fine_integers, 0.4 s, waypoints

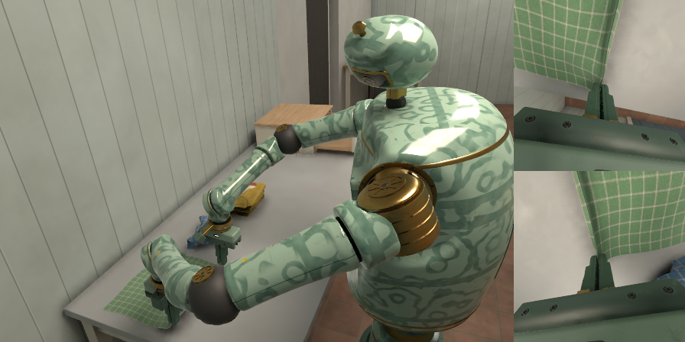R 529 -68 822, 9 1 -100, 98 -16 9, 2. L 568 172 824, 8 -4 -100, -98 18 -8, 2. Base. Camera 95 775 1558, 30 -85 -43, -95 -28 -9
52944,-6805,82171,23470,20041,1168,247,56750,17227,82375,-19803,23888,-1200,222,0,0,0

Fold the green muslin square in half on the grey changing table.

52501,-6802,82168,23450,20026,1161,0,56206,17283,82396,-19701,23863,-1240,0,-13,19,3
